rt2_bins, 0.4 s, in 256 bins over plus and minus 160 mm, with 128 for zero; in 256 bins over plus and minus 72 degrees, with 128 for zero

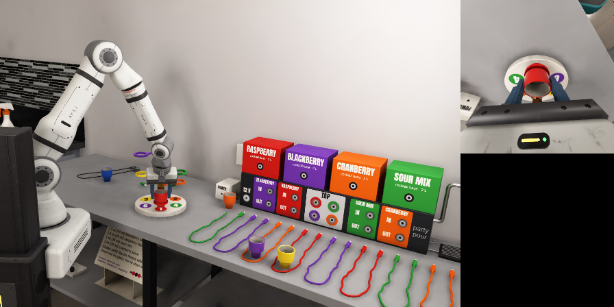R 358 -330 948, 34 7 -94, -21 98 0, 52. Base. Camera -1110 -522 1518, 97 -5 -26, -4 -100 5

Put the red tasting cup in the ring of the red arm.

0 128 128 126 128 128 128 156 128 128 128
